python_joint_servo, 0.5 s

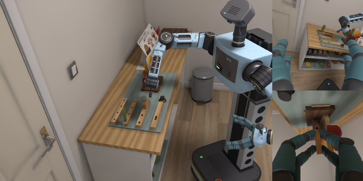R joints 100 27 -126 86 88 -112 84, 446 -310 173, -28 -77 -58, 89 -43 14, 3, tips 19 -10 131, 19 9 131, -19 10 130, -19 -9 130. L joints -34 35 64 117 126 -84 52, 340 395 321, 63 -74 -23, -66 -67 35, 112, tips 19 66 131, 19 -66 131, -19 -66 131, -19 66 131. Torso joints 714. Base. Camera 902 1006 1125, -20 -79 -58, -94 32 -10
right.servo_j([1.738, 0.464, -2.194, 1.499, 1.527, -1.963, 1.473])
right.gripper.move(0.003)
right.move_thumb(0.019, -0.010, 0.131)
right.move_index(0.019, 0.009, 0.131)
right.move_middle(-0.019, 0.010, 0.130)
right.move_ring(-0.019, -0.009, 0.130)
left.servo_j([-0.596, 0.614, 1.122, 2.047, 2.194, -1.471, 0.902])
left.gripper.move(0.112)
left.move_thumb(0.019, 0.066, 0.131)
left.move_index(0.019, -0.066, 0.131)
left.move_middle(-0.019, -0.066, 0.131)
left.move_ring(-0.019, 0.066, 0.131)
torso.move(0.714)
base.move(0.000, 0.000, 0.000)

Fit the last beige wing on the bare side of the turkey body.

right.servo_j([1.596, 0.510, -2.382, 1.384, 1.413, -1.980, 1.357])
right.gripper.move(0.000)
right.move_thumb(0.019, 0.000, 0.127)
right.move_index(0.019, -0.006, 0.124)
right.move_middle(-0.019, -0.003, 0.124)
right.move_ring(-0.019, 0.004, 0.124)
left.servo_j([-0.596, 0.614, 1.123, 2.047, 2.195, -1.471, 0.903])
